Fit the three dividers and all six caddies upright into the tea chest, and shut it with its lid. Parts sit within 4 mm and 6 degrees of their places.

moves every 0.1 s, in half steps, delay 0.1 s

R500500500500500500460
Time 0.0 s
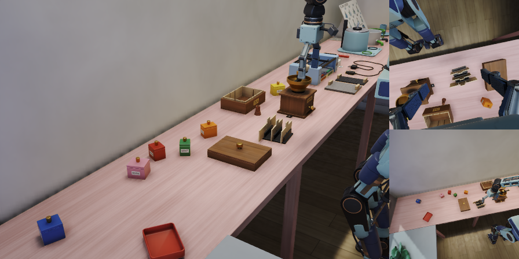C526 R601615603500600500447500416138e674497622

R497502501500504500460
R494506504500508500460
R487514506500516500460
R480522508500526500460
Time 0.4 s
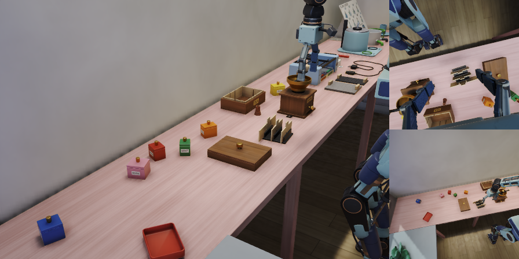C526 R600616604500600500441500419104e672498622

R475526510500532500460
R474526512500536500460
R474526512500536500460
R473528512499536502470
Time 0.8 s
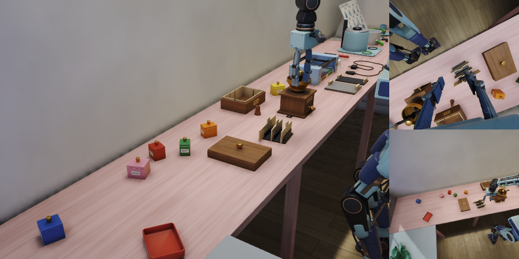C526 R594622607500600500422500437045e665501621

R473530512499536502500
R474528512500536500500
R474528514500536500500
R474530514500536500500
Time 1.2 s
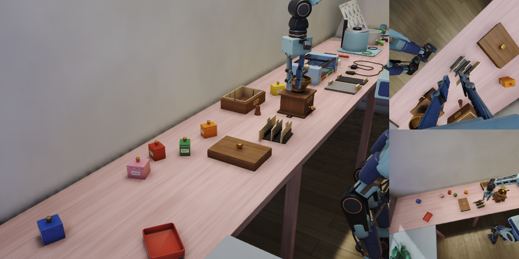C526 R589628609500600499408500461030e658505620

R474528512501536503500
R475528510501536503500
R474528512500536500500
R472530513500536500500
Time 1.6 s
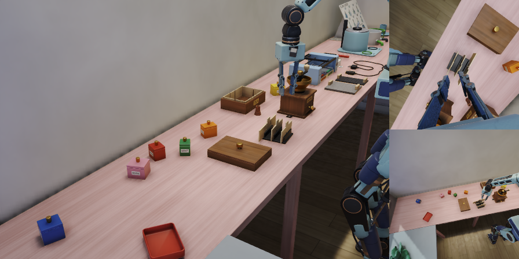C526 R583634612500600500401500487030e651509619

R474530514500536500500
R474530512499536502500
R474530512499536502500
R474534512500536500500
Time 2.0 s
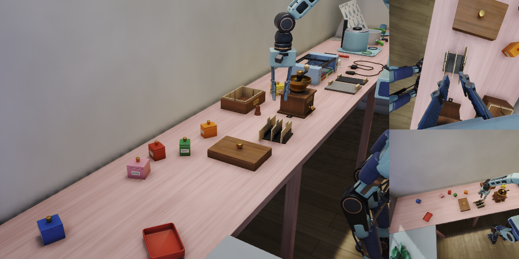C526 R577641615500600499401500515030e644514617

R474534512502536501500
R474536512502536501500
R476536513499534502500
R477540511499530502500
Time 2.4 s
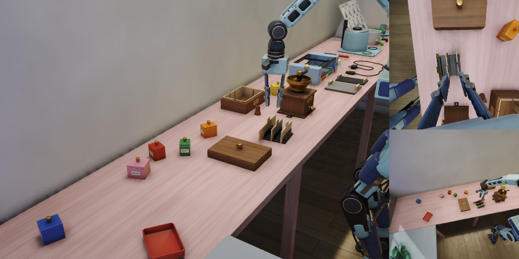C526 R572649618500600500409500541030e638520615

R484538509500522500500
R490532503500512500500
R497520501
R500512500
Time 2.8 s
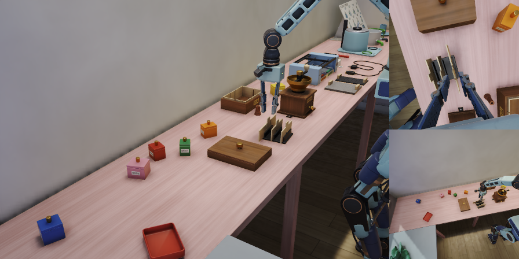C526 R569656619500600500414500551030e633525615

hold
hold
hold
R501516498
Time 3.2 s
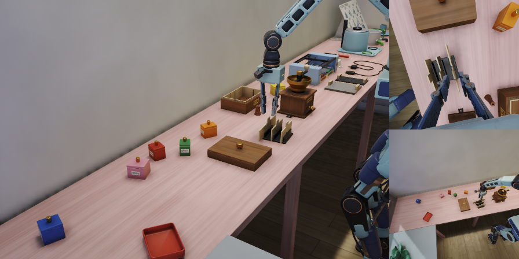C526 R570657619500600500414500550030e633526615

R501532496
R501542496
R501540498500502500470
R500528500
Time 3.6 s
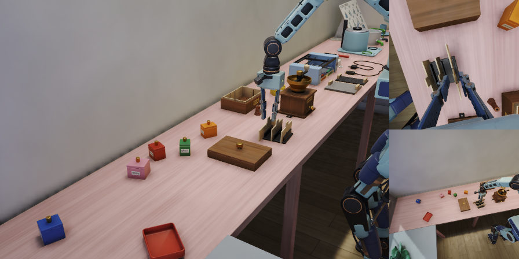C526 R570665618500600500414500551028e630530614

R497514501
hold
hold
hold
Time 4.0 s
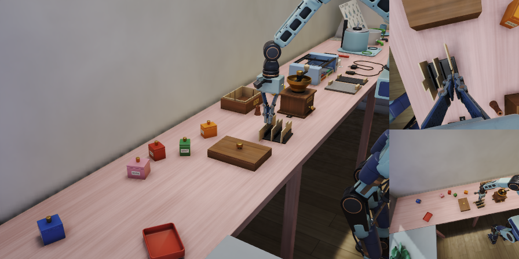C526 R570666618500600500414500551003e629531614

R502484501
R502466501500498500500
R499444508500490500500
R497432516500480500500
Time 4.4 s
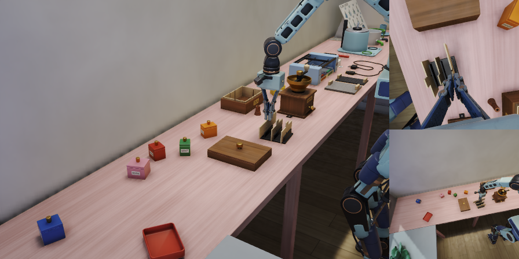C526 R570659619500600500412500548003e632527615

R495442526501472498500
R493458532501466498500
R492474533500464500500
R492476535502462501500
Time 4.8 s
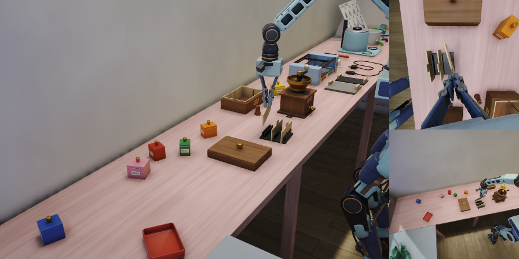C526 R568649625500600500403500526003e635522620

R492480535502462501500
R492482533500462500500
R493484532500464500500
R492484535502462501500
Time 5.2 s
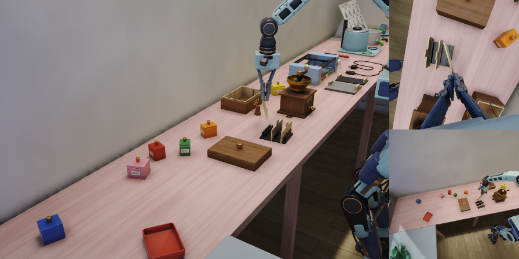C526 R567645633499600501400499498003e636521626

R492486533502464501500
R494486536500462500500
R494486534500462500500
R492488533502464501500
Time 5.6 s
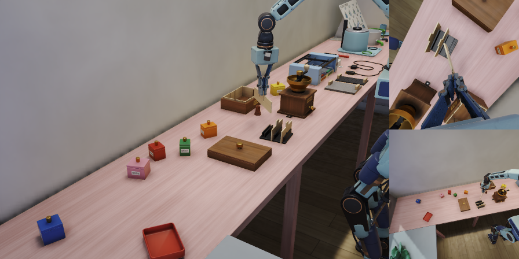C526 R565642640499600501405499469003e637521632

R492488533502464501500
R494490534501464498500
R492488533500462500500
R492488535500462500500
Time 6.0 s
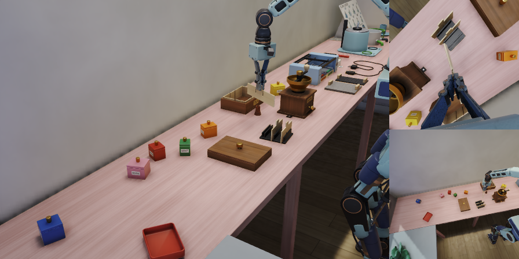C526 R563640648499600502417500444003e637521637

R494488534502462501500
R494490536502464501500
R492492533500464500500
R492494535500462500500
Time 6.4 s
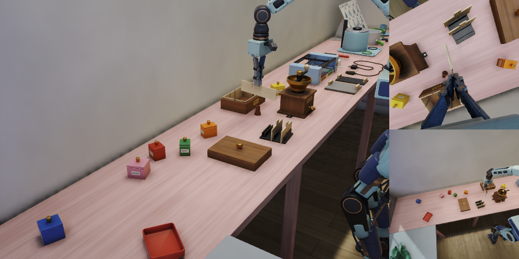C526 R562637655498600502435500424003e638522643

R492494535500462500500
R494496534499464502500
R494498534501464503500
R494500534502462501500
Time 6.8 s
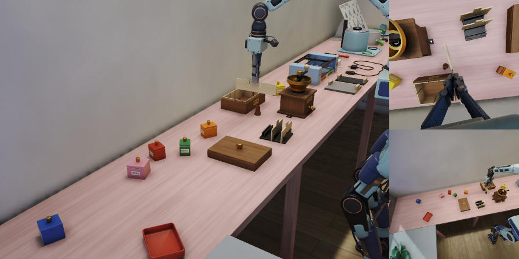C526 R561637663496600501460500409003e639523649

R492500533500462500500
R492500533500464500500
R494500534500464500500
R494500536499462502500
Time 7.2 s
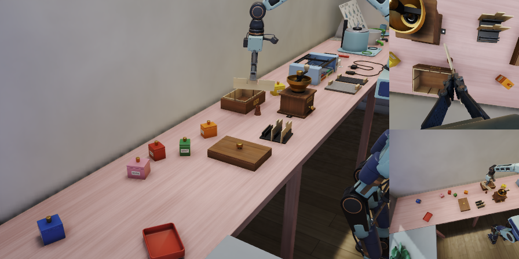C526 R559636670496600500487500401003e638526655

R494504536499464502500
R494504536499464502500
R494504534502464501500
R494504534502462501500
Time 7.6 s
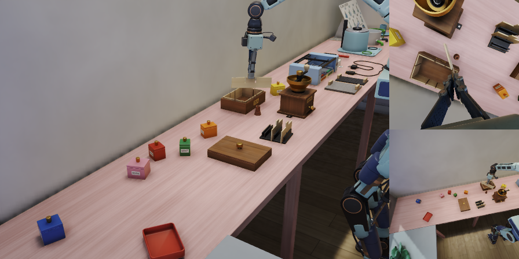C526 R558637678495600499515500401003e639529661

R492506533500462500500
R494506536500464500500
R494508536499464502500
R494508534499462502500
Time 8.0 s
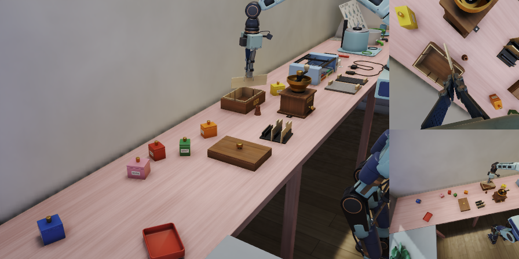C526 R556639685496600498542500409003e638535667

R492510535499462502500
R492510533500462500500
R494512536502464501500
R494516536501464503500
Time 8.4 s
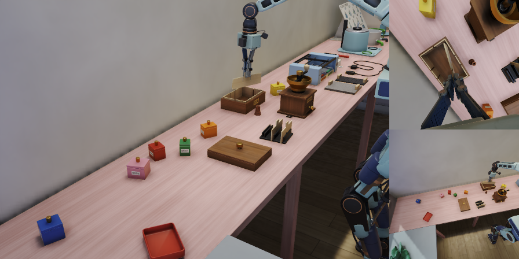C526 R555641693496600497566500425003e637541672

R493524532499464502500
R494528528500470500500
R496532518500480500500
R497528508
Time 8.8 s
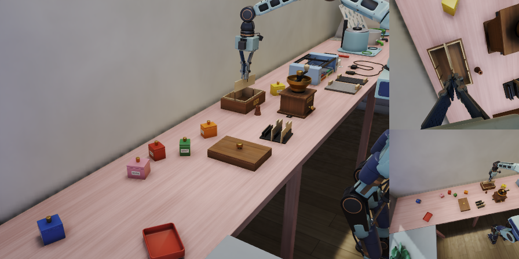C526 R554647699496600495581500441003e636549676

R499520502
R500510500
hold
R501500498500498500500
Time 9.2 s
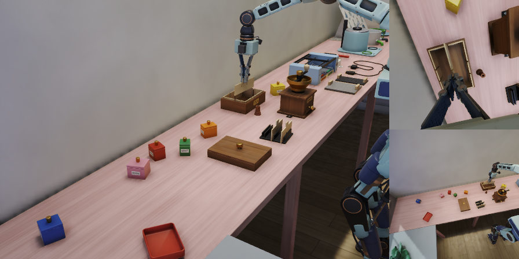C526 R553650699496600495581501441003e635550676

hold
R500500500
hold
R501504498
R502510494
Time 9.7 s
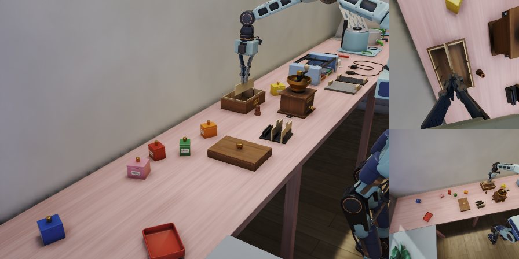C526 R554650699496600495581501442003e635550677

R499518496
R498522499e497516508
R501520503
R504514506
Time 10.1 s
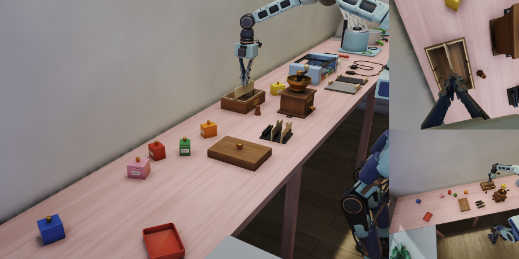C526 R554654699496600495581501442003e635552678

R503512503501500498500
R500518500504500495500
R499526497506500494500
R499530496508500496500
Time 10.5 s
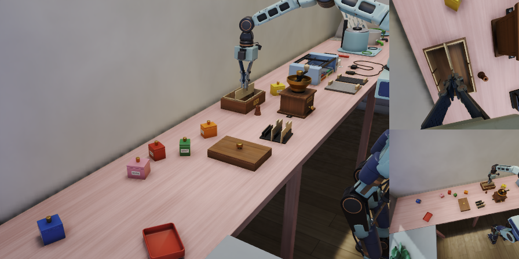C526 R554658698499600498581500442003e633555676

R499532497
R500532500501500498500
R500528500
R500518500
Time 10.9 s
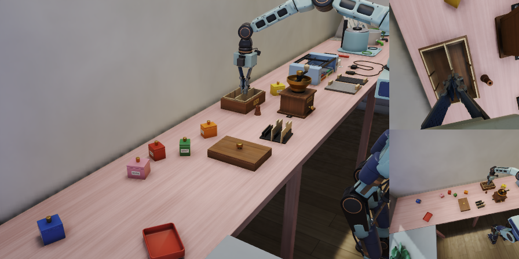C526 R553665698500600500581500442003e631559675

R500508500
R500502500
hold
hold
R500500500500500500510
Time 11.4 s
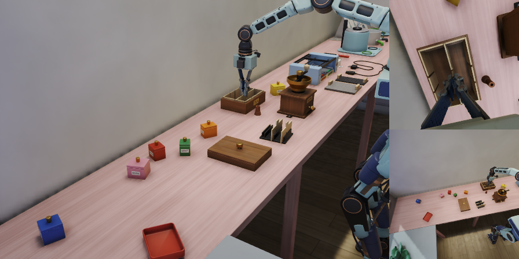C526 R553666698500600500581500442003e630559675

hold
hold
hold
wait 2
R500484500
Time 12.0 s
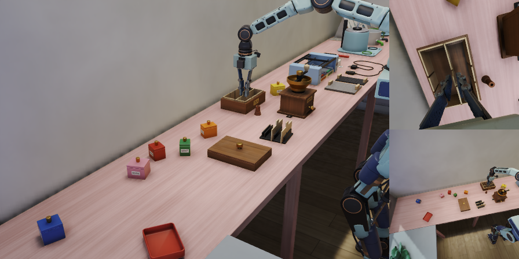C526 R553666698500600500581500442016e630559675

R501466496
R507446479500508500500
R514434460500520500528
R521444440500528500500
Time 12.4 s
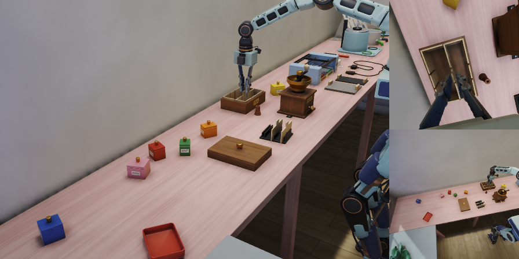C526 R554657695499600500579500438016e633549673

R526464426500534500500
R527478418500538500500
R527484418498538499500
R528488421499536497500
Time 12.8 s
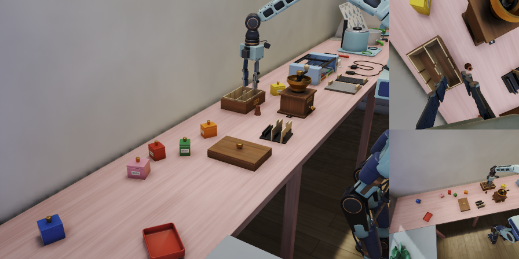C526 R560650679499600500560501420044e637535665

R528490421499536497500
R526492420500536500500
R526494420500536500500
R528494421498538499500
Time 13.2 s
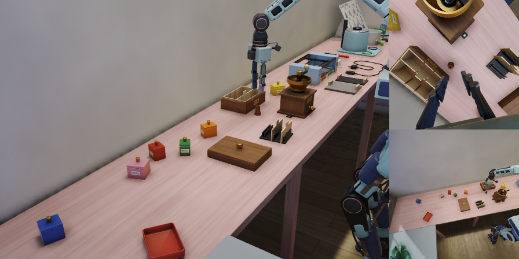C526 R566648662499600500536501407044e639526655

R529496419498538499500
R527498423500536500500
R527500423500536500500
R531502420499538497500
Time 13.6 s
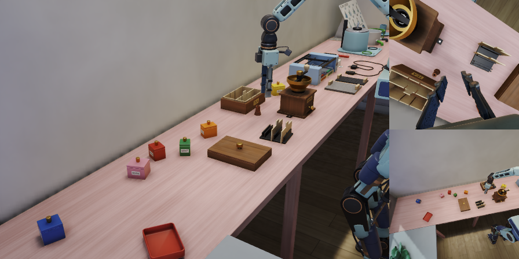C526 R572647644499600500508500400044e641519644

R531502420499536497500
R528504421500536500500
R529504419500538500500
R530506421498538499500
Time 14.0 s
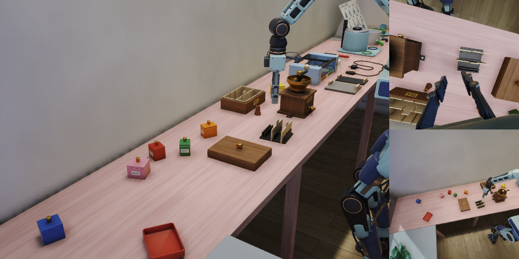C526 R579648627499600500480500402044e642516632

R528512421498536499500
R525520428500534500500
R523526434500530500500
R516528461500520500500
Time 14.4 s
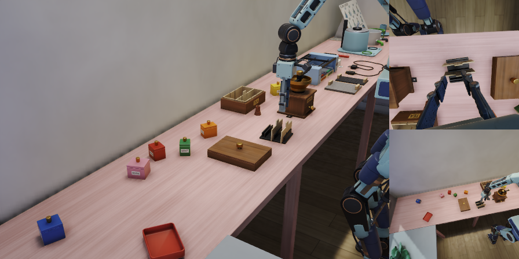C526 R585651610499600500455500411044e642515622

R508526484
R501520496498502499500
R500510500
R498502499
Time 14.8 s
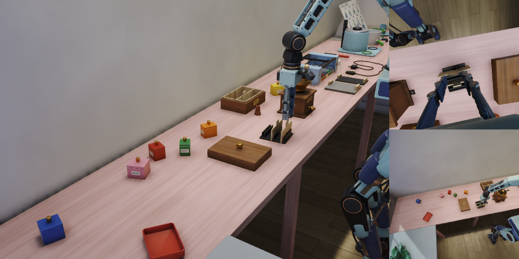C526 R586656607500600500449500414044e640517620

hold
hold
hold
R499514502
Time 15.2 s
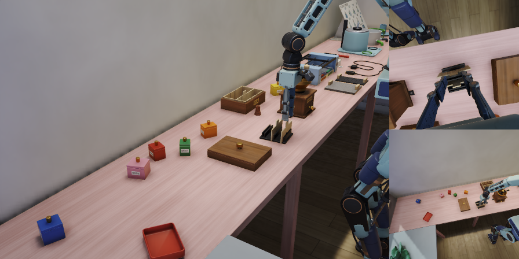C526 R586656607500600500449500414044e640517620

R499528502500498500500
R499534502
R500530500500498500460
R502522501500500500460
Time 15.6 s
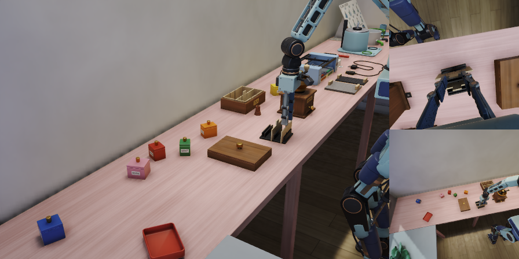C526 R586662607500600500450500413044e637521620

R500512500500500500460
hold
hold
hold
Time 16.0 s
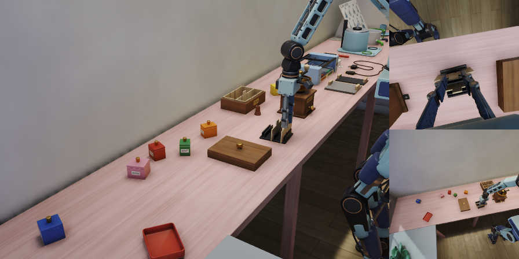C526 R586664607500600500450500413036e636522620

R502500501500500500464
hold
hold
hold
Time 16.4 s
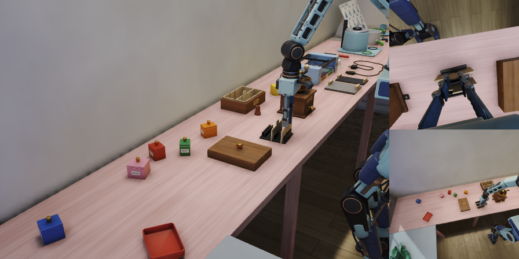C526 R586664607500600500450500413027e636522620

R500484500
R499462502
R497436514500494500500
R494420528500486500500
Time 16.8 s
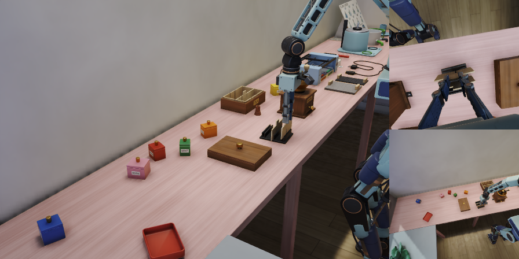C526 R586656608500600500452500412026e640518621

R488424551503476499500
R481442572503468499500
R478458581503462499500
R480468582503462499500
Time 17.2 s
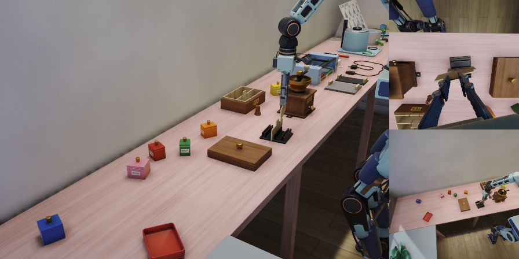C526 R582642622500600501473501404026e646512630

R478472581503462499500
R476478581503462499500
R472486579503462499500
R467494575502462501500
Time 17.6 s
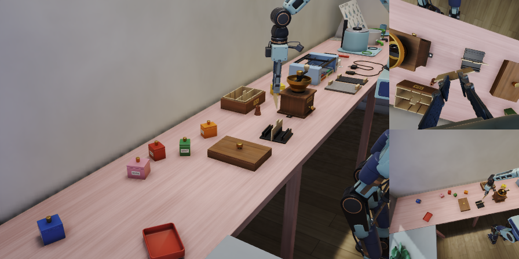C526 R577638639500600503501503400026e647513639

R463498574502462501500e487522548
R461500575504462501500
R461502575504464501500
R462502571502464501500
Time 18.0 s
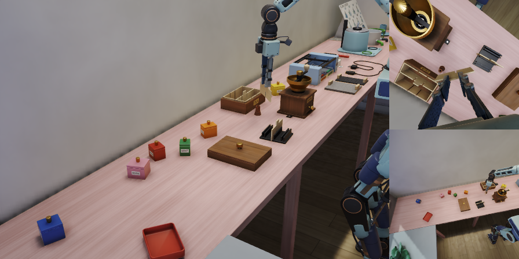C526 R569637656499600504529504404026e643519649

R463502574502462501500
R461502575503462503500
R461504575503462503500
R461506573501462503500
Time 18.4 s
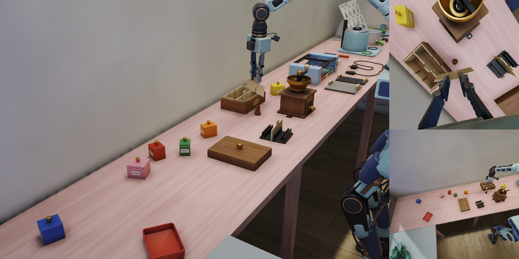C526 R560638672497600505555506417026e640526659

R461510573501462503500
R461512575503462503500
R463520568503464503500
R468528561501470503500
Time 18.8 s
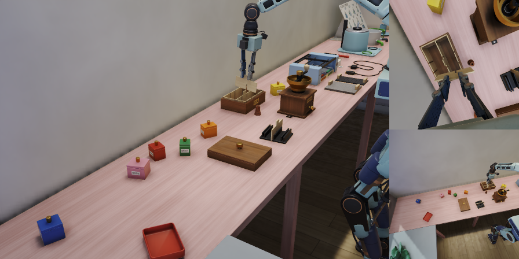C526 R552641688494600504576507435026e636538667

R478532539502480501500
R490530516
R498520499
R500510500
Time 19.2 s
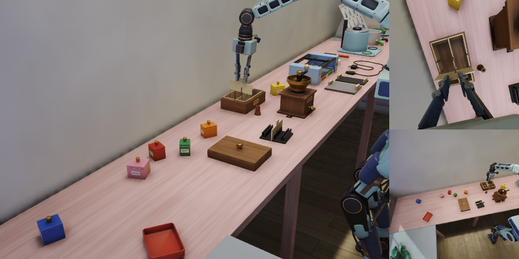C526 R549647693493600505581508443026e633545670

hold
hold
hold
R500504500
R500510500499500502500
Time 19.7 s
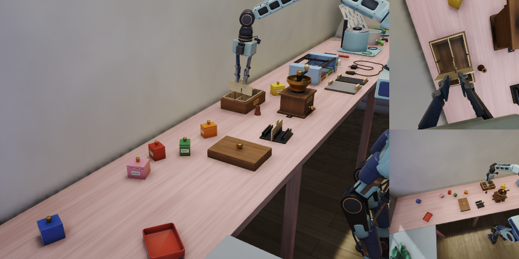C526 R549647693493600505581508442026e633545670

R500520500
R502524501
R503520499
R505514498
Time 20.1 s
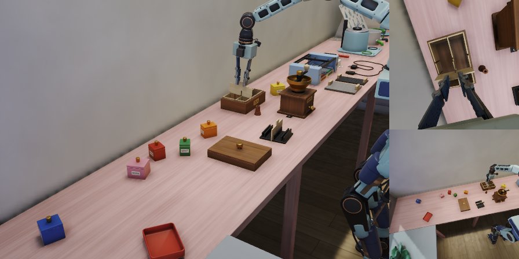C526 R550652693493600504581509442026e633546671

R503512499499500497500
R497516501496500492500
R495526502493500489500
R495532502493500491500
